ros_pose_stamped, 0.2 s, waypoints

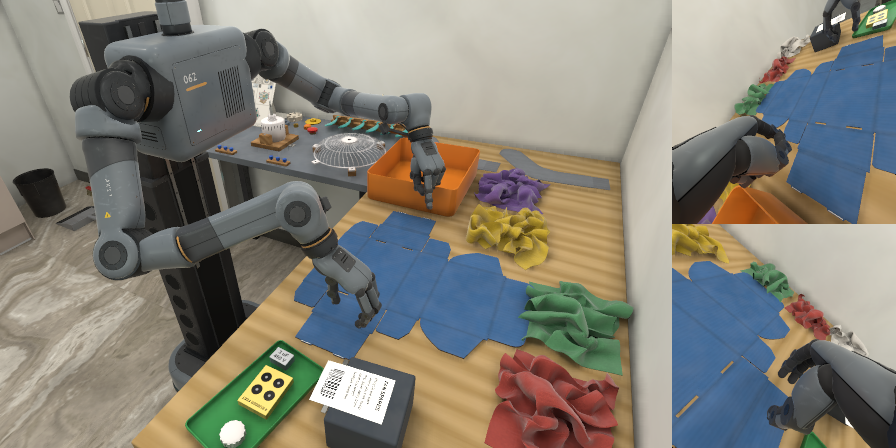R 558 -193 79, -13 0 -99, 99 4 -13, 43, tips 17 19 123, 26 77 124, 6 80 124, -16 81 121. L 548 246 93, -7 -2 -100, -79 61 4, 0, tips 35 -77 95, 29 -107 123, 6 -40 65, -13 -38 59. Base. Camera 828 -689 639, -42 72 -55, 88 48 -4
right_pose: {position: {x: 0.5578, y: -0.1926, z: 0.0792}, orientation: {x: -0.691, y: -0.720, z: 0.043, w: 0.046}}
right_gripper: {position: 0.0429}
right_thumb: {thumb_x: 0.0173, thumb_y: 0.0193, thumb_z: 0.1233}
right_index: {index_x: 0.0263, index_y: 0.0774, index_z: 0.1245}
right_middle: {middle_x: 0.0056, middle_y: 0.0799, middle_z: 0.1244}
right_ring: {ring_x: -0.0157, ring_y: 0.0812, ring_z: 0.1211}
left_pose: {position: {x: 0.5477, y: 0.2456, z: 0.0933}, orientation: {x: 0.443, y: -0.896, z: -0.008, w: 0.033}}
left_gripper: {position: 0.0000}
left_thumb: {thumb_x: 0.0353, thumb_y: -0.0774, thumb_z: 0.0946}
left_index: {index_x: 0.0292, index_y: -0.1068, index_z: 0.1231}
left_middle: {middle_x: 0.0056, middle_y: -0.0402, middle_z: 0.0646}
left_ring: {ring_x: -0.0130, ring_y: -0.0375, ring_z: 0.0593}
base: {forward: 0.0000, left: 0.0000, turn_left: 0.000}

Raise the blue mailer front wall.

right_pose: {position: {x: 0.5694, y: -0.1995, z: 0.0651}, orientation: {x: -0.699, y: -0.710, z: 0.061, w: 0.059}}
right_gripper: {position: 0.0521}
right_thumb: {thumb_x: 0.0172, thumb_y: 0.0123, thumb_z: 0.1232}
right_index: {index_x: 0.0264, index_y: 0.0806, index_z: 0.1242}
right_middle: {middle_x: 0.0056, middle_y: 0.0809, middle_z: 0.1244}
right_ring: {ring_x: -0.0161, ring_y: 0.0816, ring_z: 0.1211}
left_pose: {position: {x: 0.5527, y: 0.2513, z: 0.0791}, orientation: {x: 0.508, y: -0.860, z: -0.031, w: 0.027}}
left_index: {index_x: 0.0298, index_y: -0.1106, index_z: 0.1206}
left_middle: {middle_x: 0.0056, middle_y: -0.0402, middle_z: 0.0645}
left_ring: {ring_x: -0.0130, ring_y: -0.0375, ring_z: 0.0592}
